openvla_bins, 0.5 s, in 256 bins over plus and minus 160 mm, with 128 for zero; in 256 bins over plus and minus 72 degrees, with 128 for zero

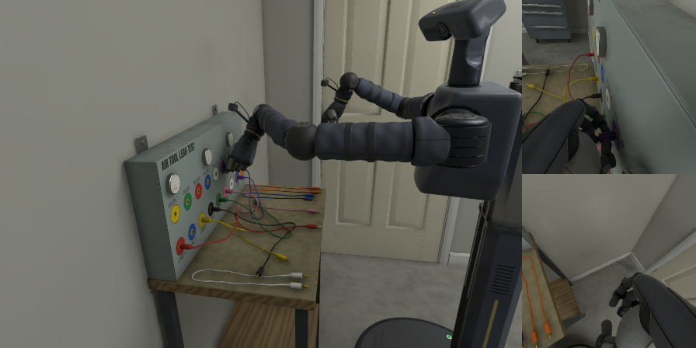R 278 -168 1321, -10 98 -17, -38 12 92, 11, tips 17 28 106, 17 66 108, 6 43 74, -10 40 66, -22 39 60. L -118 -16 1072, -53 65 55, 12 -58 80, 0, tips 15 -39 104, 18 -60 109, 7 -45 62, -10 -43 56, -22 -41 51. Base. Camera 1369, -5 -94 -35

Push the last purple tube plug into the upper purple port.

128 128 128 128 128 128 29 128 128 128 128 128 128 128 128 128 128 128 128 128 128 128 135 130 125 128 128 128 0 125 151 143 122 105 144 127 129 135 128 130 133 128 129 132 128 128 128
